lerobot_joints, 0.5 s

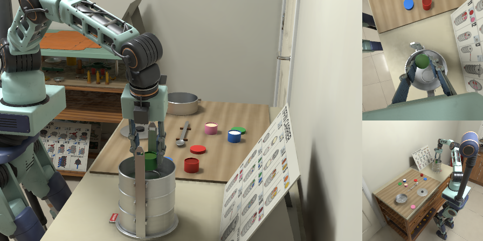R joints 55 51 27 59 -8 83 -125, 503 -345 1027, -2 28 -96, 100 2 -1, 42. Torso joints 388. Base. Camera 748 -1457 1552, -14 92 -36, 99 16 2
{"j1.pos": 54.5, "j2.pos": 51.5, "j3.pos": 26.7, "j4.pos": 59.1, "j5.pos": -7.9, "j6.pos": 83.3, "j7.pos": -124.7, "grip.pos": 30, "t1.pos": 388.2, "forward.pos": 0.0, "left.pos": 0.0, "turn_left.pos": 0.0}

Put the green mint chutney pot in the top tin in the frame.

{"j1.pos": 54.8, "j2.pos": 52.7, "j3.pos": 26.3, "j4.pos": 61.3, "j5.pos": -8.2, "j6.pos": 79.7, "j7.pos": -125.0, "grip.pos": 28, "t1.pos": 388.2, "forward.pos": -0.1, "left.pos": 0.0, "turn_left.pos": 0.0}
